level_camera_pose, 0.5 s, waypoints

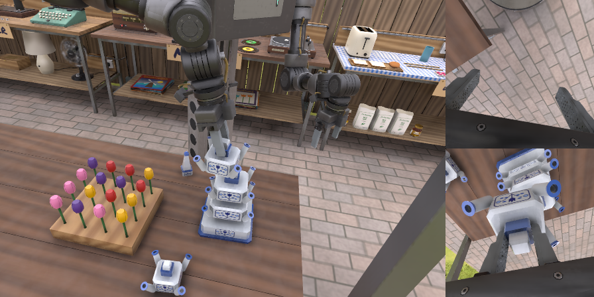R 27 386 538, 27 96 -8, 28 0 96, 33. L 411 538 829, 0 100 0, 82 0 58, 110. Camera 691, 4 59 81, 100 -7 0
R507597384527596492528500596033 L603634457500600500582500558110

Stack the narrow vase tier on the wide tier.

R515602393527596496513500599024
